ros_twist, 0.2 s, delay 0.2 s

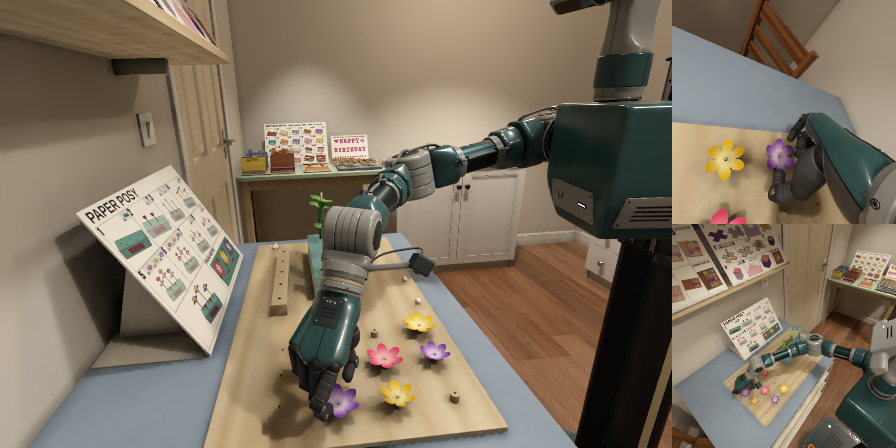R 525 313 33, -1 0 -100, 35 94 0, 30, tips 16 16 107, 16 78 107, 7 44 74, -9 40 66, -21 39 60. Base. Camera 490 691 404, 7 -94 -32, -100 -7 -3

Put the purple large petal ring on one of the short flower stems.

twist: {linear: {x: 0.001, y: 0.001, z: -0.021}, angular: {x: 0.00, y: 0.00, z: 0.00}}
gripper: {position: 0.030}
thumb: {thumb_x: 0.000, thumb_y: 0.000, thumb_z: 0.000}
index: {index_x: 0.000, index_y: 0.000, index_z: 0.000}
middle: {middle_x: 0.000, middle_y: 0.000, middle_z: 0.000}
ring: {ring_x: 0.000, ring_y: 0.000, ring_z: 0.000}
little: {little_x: 0.000, little_y: 0.000, little_z: 0.000}
cmd_vel: {linear: {x: 0.000, y: 0.000}, angular: {z: 0.00}}
